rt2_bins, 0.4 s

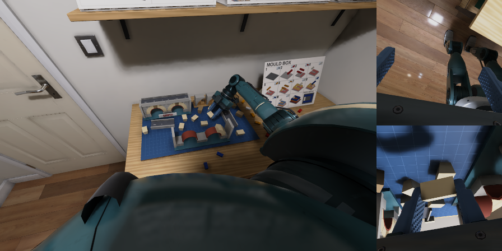R 497 -381 898, 0 59 -81, -100 -1 -1, 39. L 300 301 1193, 0 0 -100, 0 -100 0, 110. Base. Head -26 50. Camera 98 -34 1409, 57 -28 -77, -44 -90 0

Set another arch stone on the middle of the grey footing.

0 119 145 136 95 128 213 173 128 128 128 128 128 128 0 128 128 128 128 128
